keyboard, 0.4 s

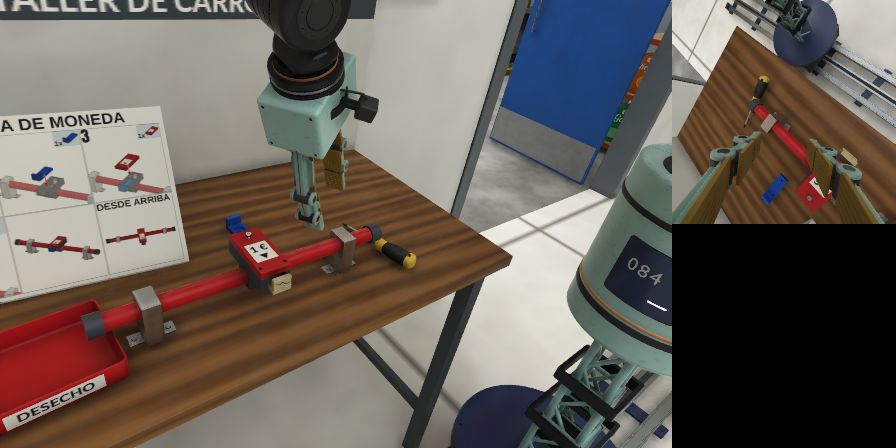R 26 379 646, 17 91 38, -35 41 -84, 75. Base. Camera 1420, 7 55 83, 99 -12 0

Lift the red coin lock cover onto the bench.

> a68 f28 s15 k13 e22 j11
